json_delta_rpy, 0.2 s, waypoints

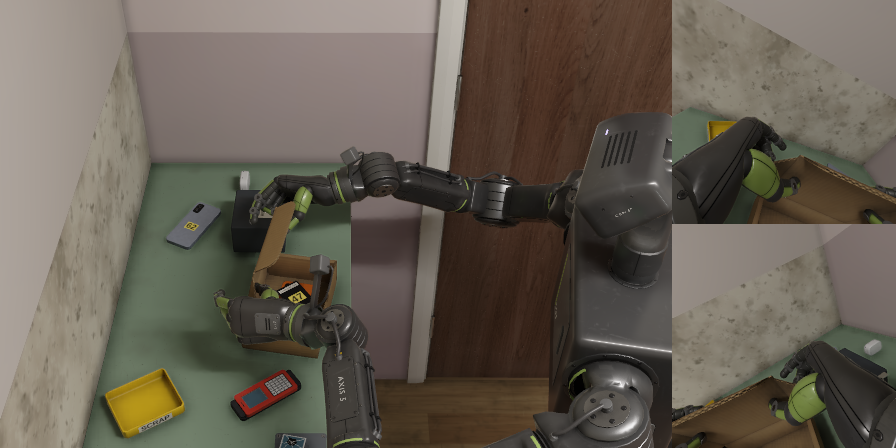R 605 -184 907, 49 75 -44, 86 -50 11, 21, tips 15 19 124, 16 67 124, 6 43 71, -10 41 63, -21 39 57. L 607 -22 908, 50 -75 -43, -85 -51 -12, 29, tips 15 -15 124, 15 -75 125, 6 -43 74, -10 -41 65, -21 -39 59. Base. Camera 262 917 2001, 14 -71 -69, -98 -19 0

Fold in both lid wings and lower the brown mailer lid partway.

{"right": {"position": {"x": -8.1, "y": 1.3, "z": -2.4}, "rotation": {"roll": 2.4, "pitch": 0.3, "yaw": -17.4}, "grip": 0.26, "thumb": {"thumb_x": 0.0, "thumb_y": 0.0, "thumb_z": 1.0}, "index": {"index_x": -1.0, "index_y": 8.0, "index_z": 2.0}, "middle": {"middle_x": -0.2, "middle_y": 0.1, "middle_z": 2.6}, "ring": {"ring_x": 0.7, "ring_y": -2.2, "ring_z": 4.1}, "little": {"little_x": -0.3, "little_y": 0.1, "little_z": 2.4}}, "left": {"position": {"x": -9.4, "y": -4.1, "z": -3.9}, "rotation": {"roll": -1.9, "pitch": 0.3, "yaw": 17.0}, "grip": 0.19, "thumb": {"thumb_x": 1.0, "thumb_y": -8.2, "thumb_z": -1.0}, "index": {"index_x": 1.3, "index_y": 7.3, "index_z": -0.9}, "middle": {"middle_x": -0.1, "middle_y": -0.1, "middle_z": -2.4}, "ring": {"ring_x": -0.1, "ring_y": 0.0, "ring_z": -2.1}, "little": {"little_x": 0.0, "little_y": -0.2, "little_z": 0.4}}, "base": {"forward": -0.3, "left": 0.3, "turn_left": 0.0}}
